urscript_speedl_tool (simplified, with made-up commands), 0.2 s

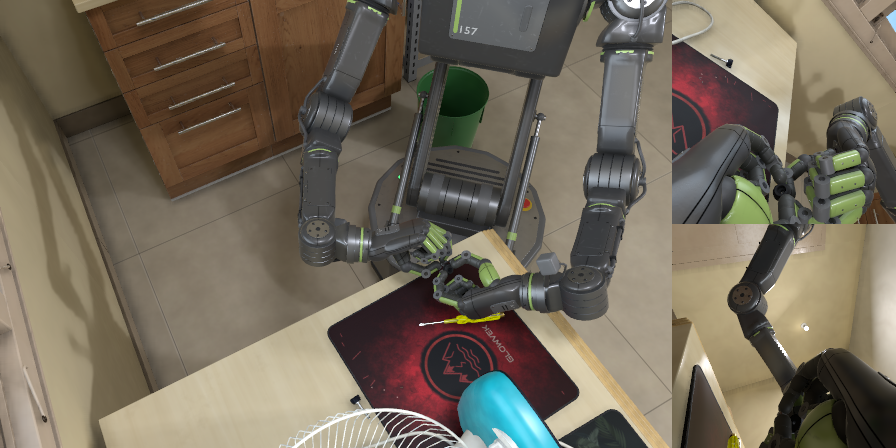R 149 917 511, 75 50 -43, 66 -59 46, 0, tips 18 37 107, 20 53 108, 6 44 69, -10 41 61, -21 40 55. L 144 906 503, -57 24 78, 71 -33 62, 4, tips 18 -32 106, 19 -58 108, 6 -44 69, -10 -41 61, -21 -40 55. Camera 996, -4 84 55, 100 4 0

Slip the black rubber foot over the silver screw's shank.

right: speedl(in_tool([0.000, 0.000, 0.000, 0.00, 0.00, 0.00]), a=5)
right: rq_move(255)
right: set_thumb([0.000, 0.000, 0.000])
right: set_index([0.000, 0.000, 0.000])
right: set_middle([0.000, 0.000, 0.000])
right: set_ring([0.000, 0.000, 0.000])
right: set_little([0.000, 0.000, 0.000])
left: speedl(in_tool([-0.005, 0.003, 0.014, 0.00, 0.00, 0.00]), a=5)
left: rq_move(250)
left: set_thumb([0.000, 0.000, 0.000])
left: set_index([0.000, 0.000, 0.000])
left: set_middle([0.000, 0.000, 0.000])
left: set_ring([0.000, 0.000, 0.000])
left: set_little([0.000, 0.000, 0.000])
